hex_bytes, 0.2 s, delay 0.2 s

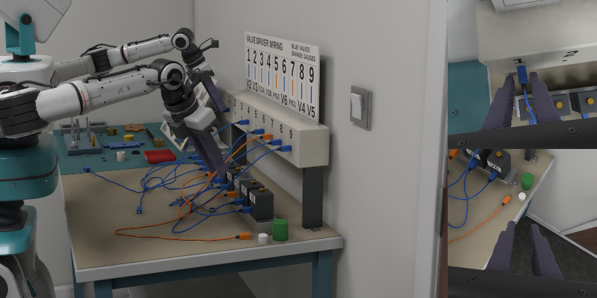R -21 406 1444, 39 86 32, 64 0 -77, 23. L -17 405 2197, 45 88 13, 28 0 -96, 25. Base. Camera 626, 0 24 97, 100 2 0

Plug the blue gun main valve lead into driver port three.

800800800800800800D236077317658A47D86D7CE2800800800
